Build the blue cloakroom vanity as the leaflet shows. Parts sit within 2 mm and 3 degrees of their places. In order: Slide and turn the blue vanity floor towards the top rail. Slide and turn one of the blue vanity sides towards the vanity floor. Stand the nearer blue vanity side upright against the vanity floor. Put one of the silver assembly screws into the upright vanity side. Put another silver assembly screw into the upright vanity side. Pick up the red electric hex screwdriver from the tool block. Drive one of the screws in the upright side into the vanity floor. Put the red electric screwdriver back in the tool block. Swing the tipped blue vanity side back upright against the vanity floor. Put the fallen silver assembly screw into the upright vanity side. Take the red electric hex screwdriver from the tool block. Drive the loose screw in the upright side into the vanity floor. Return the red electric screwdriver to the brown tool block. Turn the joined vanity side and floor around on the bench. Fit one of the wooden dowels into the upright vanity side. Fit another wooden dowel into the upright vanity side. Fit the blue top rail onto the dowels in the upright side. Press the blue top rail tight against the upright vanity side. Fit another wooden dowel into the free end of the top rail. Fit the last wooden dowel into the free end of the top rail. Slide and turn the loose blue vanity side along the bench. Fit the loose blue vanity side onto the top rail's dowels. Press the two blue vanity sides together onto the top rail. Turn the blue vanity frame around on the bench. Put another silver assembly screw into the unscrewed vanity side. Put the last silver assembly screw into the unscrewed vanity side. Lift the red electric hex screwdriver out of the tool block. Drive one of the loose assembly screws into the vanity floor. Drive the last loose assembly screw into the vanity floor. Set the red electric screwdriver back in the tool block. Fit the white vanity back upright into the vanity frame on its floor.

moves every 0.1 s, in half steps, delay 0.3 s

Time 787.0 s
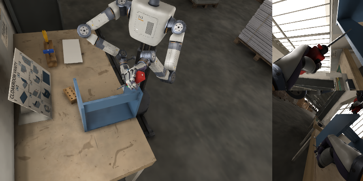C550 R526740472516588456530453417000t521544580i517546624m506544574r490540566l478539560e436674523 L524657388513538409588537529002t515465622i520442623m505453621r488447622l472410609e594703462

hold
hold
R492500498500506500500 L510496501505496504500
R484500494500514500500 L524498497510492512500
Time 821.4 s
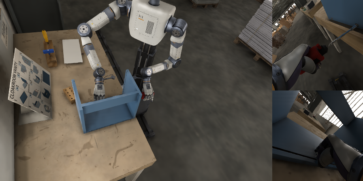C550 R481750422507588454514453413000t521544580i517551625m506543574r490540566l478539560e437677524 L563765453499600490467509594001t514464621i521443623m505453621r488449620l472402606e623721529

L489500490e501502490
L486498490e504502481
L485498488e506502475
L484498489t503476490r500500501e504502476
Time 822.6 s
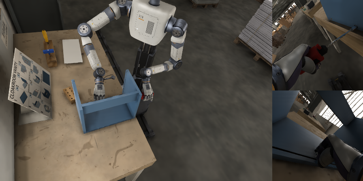C550 R481750422507588454514453413000t521544580i517551625m506543574r490540566l478539560e437677524 L562765452498599490467509594000t513464621i521444623m505453621r488447622l472402606e624722525

hold
hold
hold
L484496489r500500501
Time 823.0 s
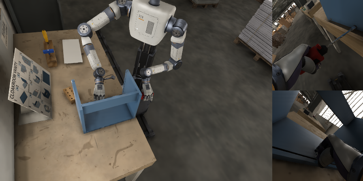C550 R481750422507588454514453413000t521544580i517551625m506543574r490540566l478539560e437677524 L562765452498600490467509594001t513464621i521444623m505453621r488450620l472403606e624722525

hold
L484498489
L483498487
Ri501497499 Lt504475490r500499500
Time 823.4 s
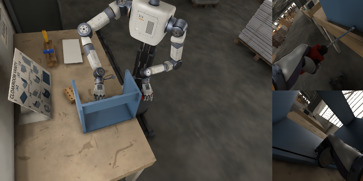C550 R481750422507588454514453413000t521544580i517551625m506543574r490540566l478539560e437677524 L561765452498600490467509594001t514464621i521444623m505453621r487449621l472403606e624722525

L481496488
hold
L481496488r501503499l501502501
hold
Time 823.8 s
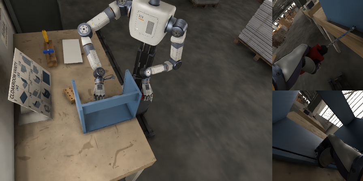C550 R481750422507588454514453413000t521544580i517551625m506543574r490540566l478539560e437677524 L561765452498600490467508594001t513464621i521444623m505453621r487448621l472403606e623722525

hold
hold
L483498487
hold
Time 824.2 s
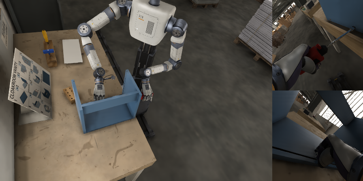C550 R481750422507588454514453413000t521544580i517551625m506543574r490540566l478539560e437677524 L560765452498600491467508594001t513464621i521444623m505453621r488450621l472404607e623722524

Ri501497498
L484496489
L484496489
Ri501496498
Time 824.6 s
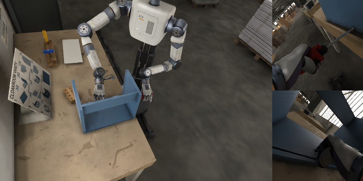C550 R481750422507588454514453413000t521544580i517551625m506543574r490540566l478539560e437677524 L560765452498600491467508594001t513464621i521444623m505453621r488450621l472404607e623722524

Ri501496498 L484498489
L483498487
hold
hold
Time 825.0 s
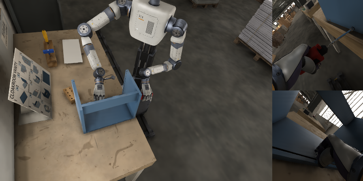C550 R481750422507588454514453413000t521544580i517551625m506543574r490540566l478539560e437677524 L560765452498600491467508594001t513464621i521444623m505453621r488450621l472404607e623722524

L484496489
L484496489
Ri501496498
Ri501496498
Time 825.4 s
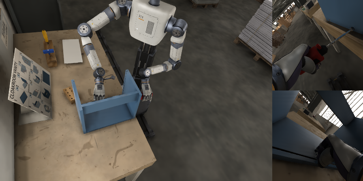C550 R481750422507588454514453413000t521544580i517551625m506543574r490540566l478539560e437677524 L560765452498600491467508594001t513464621i521444623m505453621r488450621l472404607e622722524

Ri501496498 Lt505475490r499500500l500501501
Ri501496498
Ri501496498
Ll500507502
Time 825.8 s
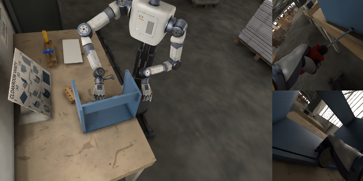C550 R481750422507588454514453413000t521544580i517551625m506543574r490540566l478539560e437677524 L559765451498600491467508594001t513464621i521444623m505453621r488450621l472405607e622722524

hold
hold
hold
Ri501495498
